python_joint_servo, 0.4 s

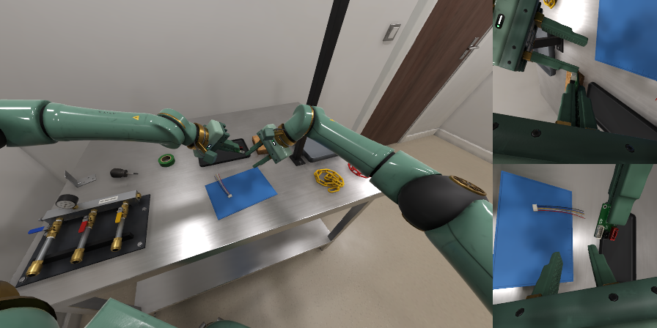R joints 89 2 -78 54 -96 77 -131, 587 116 902, -10 66 -74, 49 68 54, 38. L joints 114 60 -115 117 68 -30 114, 577 178 944, 60 -52 -61, -23 62 -75, 2. Torso joints 245. Camera 186 23 1282, 68 20 -70, 28 -96 0
right.servo_j([1.551, 0.039, -1.354, 0.946, -1.674, 1.336, -2.282])
right.gripper.move(0.038)
left.servo_j([1.996, 1.048, -2.010, 2.044, 1.190, -0.517, 1.996])
left.gripper.move(0.002)
torso.move(0.245)

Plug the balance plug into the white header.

right.servo_j([1.656, -0.057, -1.551, 1.071, -1.797, 1.382, -2.650])
left.servo_j([1.994, 1.120, -2.017, 1.911, 1.877, -0.415, 1.690])
left.gripper.move(0.000)
